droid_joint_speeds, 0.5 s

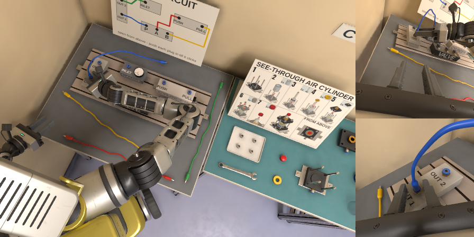R joints 36 53 -56 109 -161 39 -132, 547 -193 77, 81 28 -52, 33 -94 0, 33. L joints 9 29 -25 119 -115 49 -20, 424 30 110, 43 -83 -35, -83 -52 21, 33. Torso joints 461. Base. Camera -64 -217 1182, 24 -19 -95, -46 -89 6

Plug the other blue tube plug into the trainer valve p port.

[-0.09, 0.21, 0.08, 0.27, 0.07, 0.05, 0.14, 0.70, 0.00, 0.00, 0.00, 0.00, 0.00, 0.00, 0.00, 0.70, 0.000, 0.000, 0.000, 0.000]
